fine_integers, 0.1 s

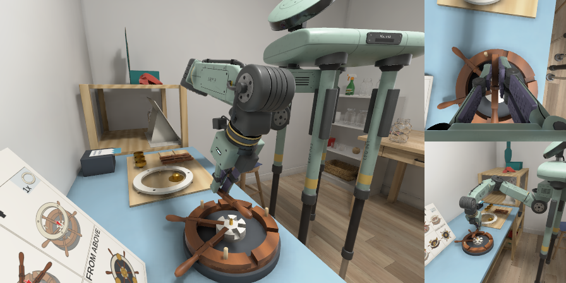R 506 367 923, 19 -43 -88, -91 -41 0, 11. Base. Camera 577 770 1144, -12 -95 -28, -99 13 0
50607,36725,92296,23616,-15278,5951,1095,0,0,0

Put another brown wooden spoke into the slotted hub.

48626,42323,91182,22269,-16920,5576,611,-9,-4,1
